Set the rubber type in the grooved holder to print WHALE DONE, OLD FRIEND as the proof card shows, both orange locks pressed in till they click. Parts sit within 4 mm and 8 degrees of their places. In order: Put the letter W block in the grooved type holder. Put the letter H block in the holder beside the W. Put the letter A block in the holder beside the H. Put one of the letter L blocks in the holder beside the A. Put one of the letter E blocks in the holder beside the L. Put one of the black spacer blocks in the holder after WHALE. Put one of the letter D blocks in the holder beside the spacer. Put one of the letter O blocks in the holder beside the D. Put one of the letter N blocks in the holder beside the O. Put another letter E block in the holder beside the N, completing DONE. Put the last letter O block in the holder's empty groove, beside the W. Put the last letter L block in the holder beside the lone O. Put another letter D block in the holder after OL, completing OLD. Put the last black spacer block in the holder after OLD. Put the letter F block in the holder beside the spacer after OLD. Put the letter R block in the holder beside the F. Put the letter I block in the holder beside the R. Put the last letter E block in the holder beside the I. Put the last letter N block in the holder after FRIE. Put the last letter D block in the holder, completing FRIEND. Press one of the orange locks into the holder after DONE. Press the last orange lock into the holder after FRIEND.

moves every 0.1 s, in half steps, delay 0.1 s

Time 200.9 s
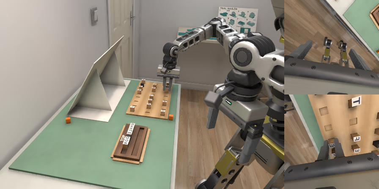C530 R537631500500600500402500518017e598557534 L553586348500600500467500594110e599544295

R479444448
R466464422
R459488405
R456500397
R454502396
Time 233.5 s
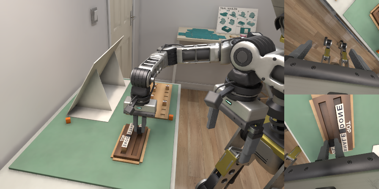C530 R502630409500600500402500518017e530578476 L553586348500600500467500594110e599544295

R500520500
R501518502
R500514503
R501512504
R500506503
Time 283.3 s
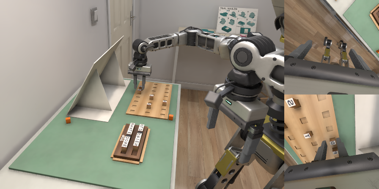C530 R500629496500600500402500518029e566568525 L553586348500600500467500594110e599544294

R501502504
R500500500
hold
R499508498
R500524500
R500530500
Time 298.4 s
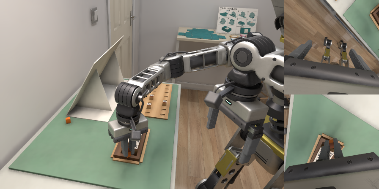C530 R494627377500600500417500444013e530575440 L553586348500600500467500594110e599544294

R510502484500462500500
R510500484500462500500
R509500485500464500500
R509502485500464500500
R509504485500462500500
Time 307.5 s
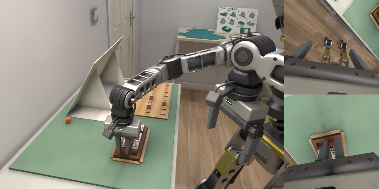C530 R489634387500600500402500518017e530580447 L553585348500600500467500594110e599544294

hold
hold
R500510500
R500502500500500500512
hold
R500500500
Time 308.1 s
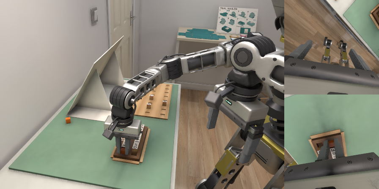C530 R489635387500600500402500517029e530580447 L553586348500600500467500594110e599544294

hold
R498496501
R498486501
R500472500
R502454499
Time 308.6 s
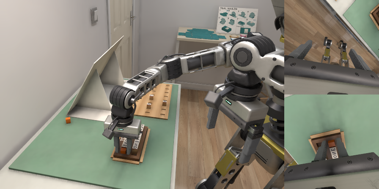C530 R489633388500600500402500517029e529579447 L553586348500600500467500594110e599544294

R500442500
R500448500
R500462500
R500480500
R500494500
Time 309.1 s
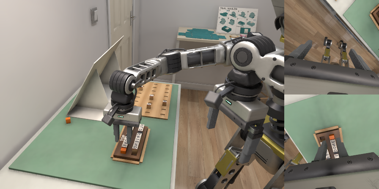C530 R489621387500600500402500518029e528573447 L553586348500600500467500594110e599544294

hold
hold
B500500498
B501500491
B502500482
B503500472
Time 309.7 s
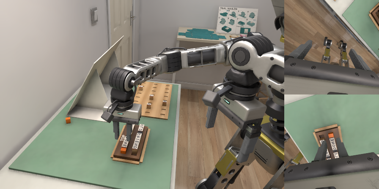C530 R488621391500600500402500520029e529573450 L551586350500600500469500595110e596544295

R500500503 L498500501 B503500463
R500500503 B504500455
B505500447
B507500440
L498500501 B507499433
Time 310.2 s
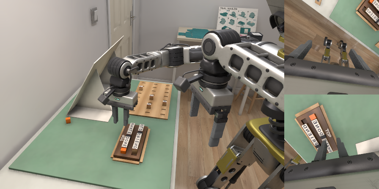C530 R484621416500600500407500537029e535573467 L539586364500600500486500599110e574544303

R500500503 B507499428
B508499424
L501500502 B508500421
B508500419
B508499417
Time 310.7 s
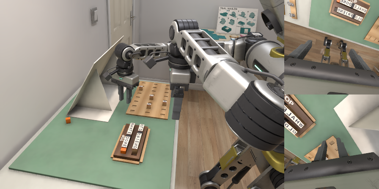C530 R487621457500600500421500562029e551573491 L525586392500600500515500599110e541544323

B508499417
B508499419
B508500422
B508500425
B507500429
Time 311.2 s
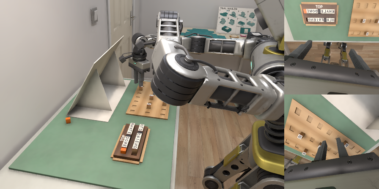C530 R503621497500600500443500582029e573573511 L520586423500600500543500590110e515544353

B507499435
B506499442
R499500498 B505500449
B504500457
L500500497 B503500465
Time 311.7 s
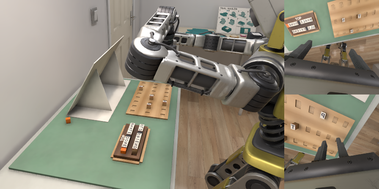C530 R520621521500600500461500592029e592573520 L522586445500600500561500579110e502544377

B503500474
R499500498 L499500498 B502500484
hold
hold
hold
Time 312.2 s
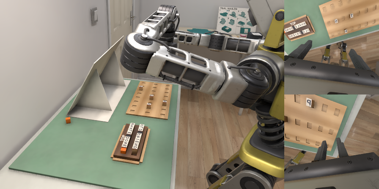C530 R525621526500600500466500594029e597573521 L523586451500600500565500576110e500544384

hold
L500500500
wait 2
L488512489500500500495
L474524474500500500485
L458540457502496499500
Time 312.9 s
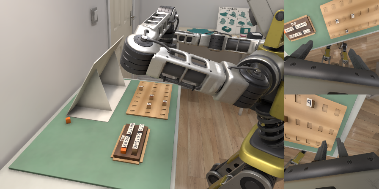C530 R525621526500600500466500594029e597573521 L521588448500600500565500576095e499546380

L447550447500490497494
L451548452503478495500
L461538462505468493495
L468532467505464493500
L471530470505464493495
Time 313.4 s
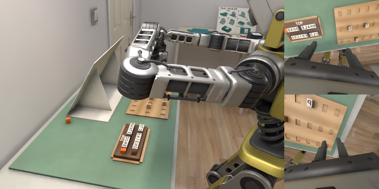C530 R525621526500600500466500594029e597573521 L509599437504600504547494588084e500555363

L472528471505464491500
L471526474505464491495
L471526474507464492500
L470528473505464493495
L470528473505464493500
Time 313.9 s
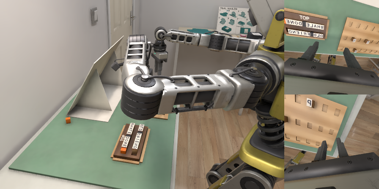C530 R525621526500600500466500594029e597573521 L501607429510599511515487598069e503560352

L471528474505464491495
L473528473505464491500
L472528471507464492495
L470528473507464492500
L470528473507466492495
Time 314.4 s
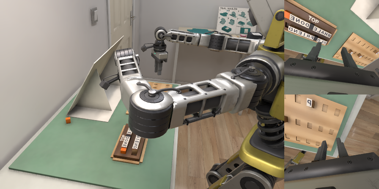C530 R525621526500600500466500594029e597573521 L494614422512597521480482596059e508563342

L470526473505466493500
L470526473504464492495
L469528474505464491500
L469528474507464492495
L466526476505464493500
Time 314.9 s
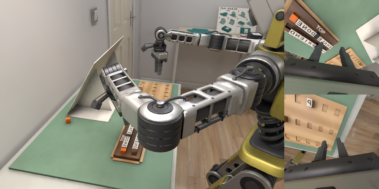C530 R525621526500600500466500594029e597573521 L485622415511595529449480584044e512565335

L462522482505464493494
L457514491507464492500
L452508500507464492495
L449502507505464491500
L449500510505464491496
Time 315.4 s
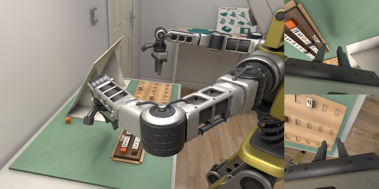C530 R525621526500600500466500594029e597573521 L474625413508592537423482561033e512566335

L448498511507464492500e484496518
L448498511505464493500e485496520
L448498511505464493500e485498520
L449500510505464493500e486502521
L448500511507464492500e486500521
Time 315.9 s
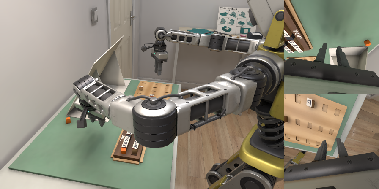C530 R525621526500600500466500594029e597573521 L460625416501590543406486531029e508565341

L449500510507464492500
L449498510505466493500
L448498511505464493500
L448500511507464492500
L448500511507464492500
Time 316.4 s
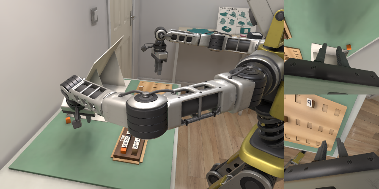C530 R525621526500600500466500594029e597573521 L446625419493588547400493498029e505566348

L446500510505464493500
L444502514505466493500
L437508530505472493500
L434514545503478495500
L455516552
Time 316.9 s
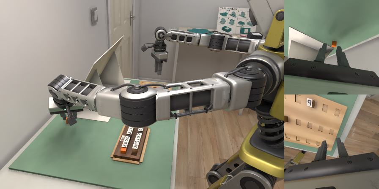C530 R525621526500600500466500594029e597573521 L430626426486587548404500470029e499568363

L481516543
L496510524
L499502508
hold
L500500500
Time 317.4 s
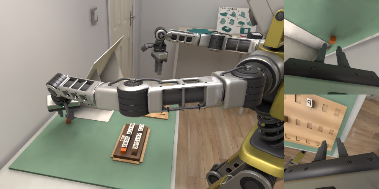C530 R525621526500600500466500594029e597573521 L428628432485587548405500469029e498570370

L500504500500498500500
L500520500
L500536500
L500536500
L500522500
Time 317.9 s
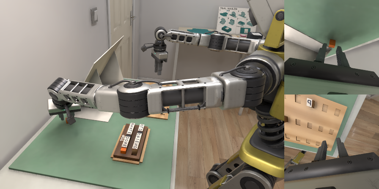C530 R525621526500600500466500594029e597573521 L428634432485587548405500468029e498573372

hold
hold
L500500500500500500471
hold
hold
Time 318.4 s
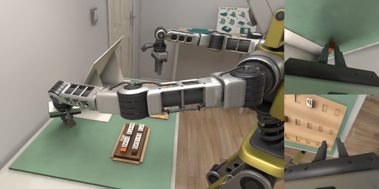C530 R525621526500600500466500594029e597573521 L428635432484587548405500468017e498573372

hold
L500496500
L500480500
L503458497500502500500
L520440487500504500500
L543438471500508500500
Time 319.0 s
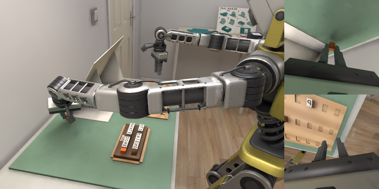C530 R525621526500600500466500594029e597573521 L429627431485587548405500470017e498569367

L569460455500516500500e523470404
L589486444500520500500
L598500439500522497500
L598502437500524497500
L598502437499524498500
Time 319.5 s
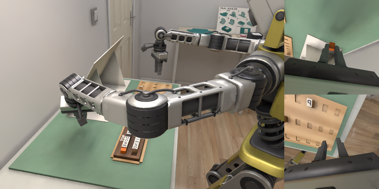C530 R525621526500600500466500594029e597573521 L451622416493587550401500486017e508565341

L598500437499522498500
L598500437500522497500
L598502437502524499500
L598502437502524499500
L598502437499522498500e576498441
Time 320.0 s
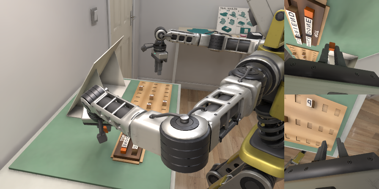C530 R525621526500600500466500594029e597573521 L477622400503586550400499506017e526565321

Re500500500 L596506438499520498500e581502448
L589510441499516498500e582502455
L570516454e566500467
L547520470
L523516484502502499500
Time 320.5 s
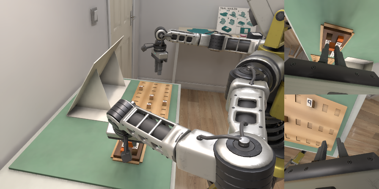C530 R525621526500600500466500594029e597574521 L497625386508587549401500517017e544565311

hold
hold
hold
L500508500
L500516500
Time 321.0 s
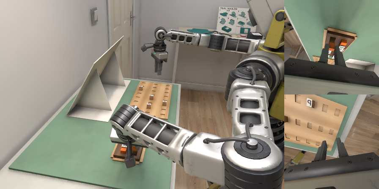C530 R525621526500600500466500594029e597573521 L498627386509586550402500517017e545565310

L500522503
L500522503
L500518500
L500516500
L500514500
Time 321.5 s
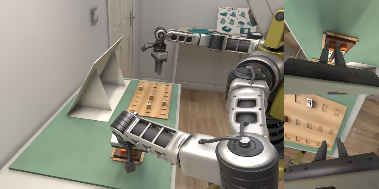C530 R525621526500600500466500594029e597573521 L498632386509586550402500517017e544564311

L500512500
L500508500
hold
hold
L500506500
L500510500
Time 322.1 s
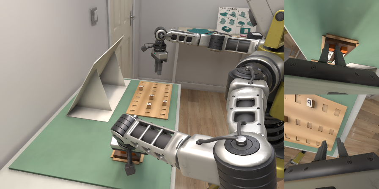C530 R525621526500600500466500594029e597573521 L498633386509586550402500518017e543564311

L500514500
L500518500
L500518500497500500500
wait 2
L500508500
L500502500497500500512
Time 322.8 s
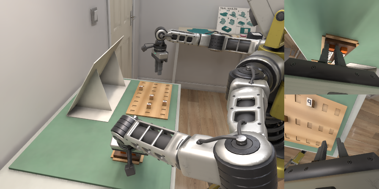C530 R525621526500600500466500594029e597574521 L498634386508586550402499517017e543564311

L500500500
hold
hold
L500496500
L500480500
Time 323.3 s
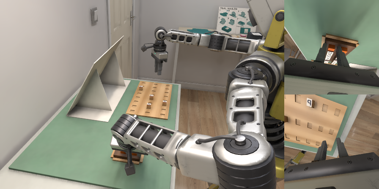C530 R525621526500600500466500594029e597573521 L498634386509587549402500518029e543564311

L502460499500500500540
L507432499500500500540e522504492
L516414497500500500536e528506487
L536412494e541502485
L555422492e551502484
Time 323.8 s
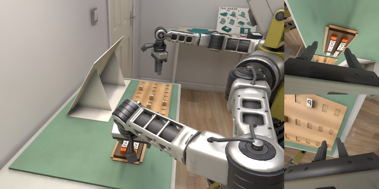C530 R525621526500600500466500594029e597573521 L501618386508587549402499517080e550564309

L552440491e548506487
L539460494
L520482497
L507494499
L500500500
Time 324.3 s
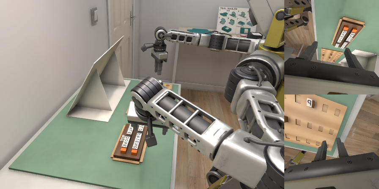C530 R525621526500600500466500594029e597573521 L511606384508587549402499517080e558565307

hold
hold
hold
hold
hold
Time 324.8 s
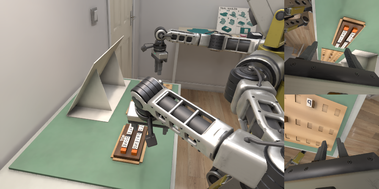C530 R525621526500600500466500594029e597573521 L510606384509587549402500518080e557565307

hold
hold
hold
hold
hold
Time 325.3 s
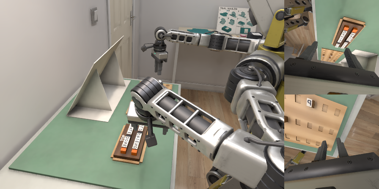C530 R525621526500600500466500594029e597573521 L510606384509587549402500518080e557565307

done
